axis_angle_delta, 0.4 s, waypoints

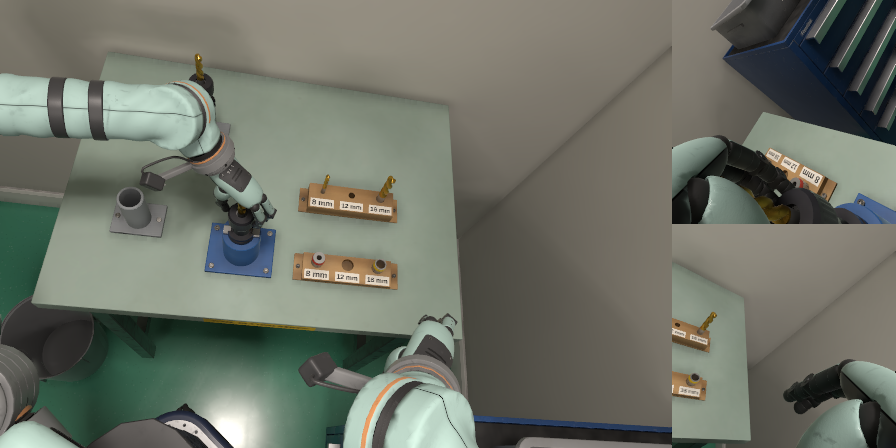R 423 -74 356, 0 0 -100, 100 0 0, 81, tips 13 -10 103, 18 89 104, 3 90 105. L 479 228 166, 0 2 -100, -33 94 1, 40, tips 15 -13 104, 18 -66 105, 3 -65 105. Base. Camera 250 -2 875, 41 14 -90, 66 -73 18

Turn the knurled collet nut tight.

right position: 0.0 0.0 0.0
left position: 0.0 -0.1 0.1; rotation: -0.01 0.00 1.00 50.9; gripper: 4.7; thumb: 0.0 0.4 0.0; index: 0.0 -0.3 0.0; middle: 0.0 -0.4 0.0
base: 0.0 0.0 0.0
